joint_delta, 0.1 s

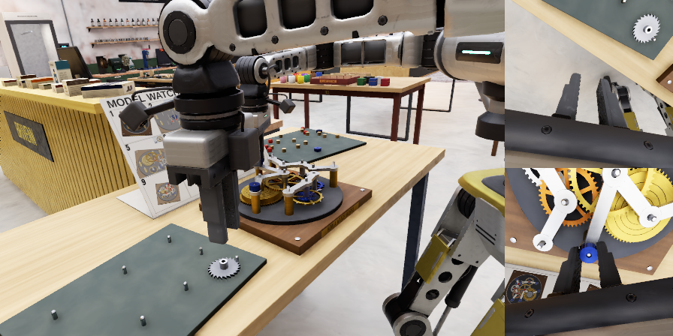R joints 90 34 -92 86 -90 87 69, 501 -160 95, 0 0 -100, 30 95 0, 21. L joints 109 37 -113 70 -72 85 5, 548 265 167, 0 0 -100, -40 -92 0, 22. Torso joints 426. Base. Camera 506 600 363, 1 -93 -36, -100 1 -7

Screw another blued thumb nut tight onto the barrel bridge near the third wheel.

R499500499500499498745479 L499500499500499498500500 T501 B500500500
